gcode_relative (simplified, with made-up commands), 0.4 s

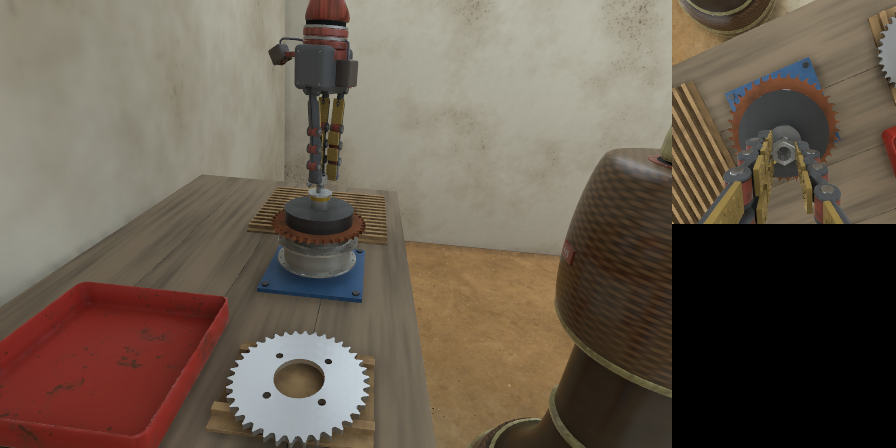R 646 175 190, -1 0 -100, 17 99 0, 21. Camera 465 744 356, 23 -89 -40, -96 -28 6

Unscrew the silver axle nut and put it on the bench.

G91 G1 X33.2 Y35.0 Z8.7 A0.0 B-0.2 C-15.5 S16.7
